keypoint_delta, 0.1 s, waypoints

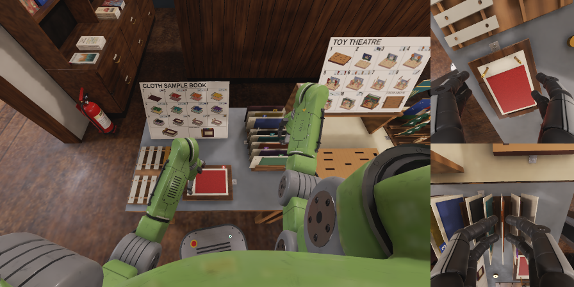R 306 673 416, 0 100 0, 1 0 -100, 12, tips 18 -15 147, 18 14 146, -18 14 146, -18 -14 147. L -96 754 265, 0 100 0, 38 0 93, 116, tips 18 66 146, 18 -66 147, -18 -65 147, -18 64 147. Base. Head -10 60. Camera 1647, 0 87 50, 100 0 0

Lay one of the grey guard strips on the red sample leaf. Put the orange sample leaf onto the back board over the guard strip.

R499500500501500496501500505i500500500m500500500r500500500 L472500492528501474474501526t500501500i500512500m500512500r500489500 B500500500
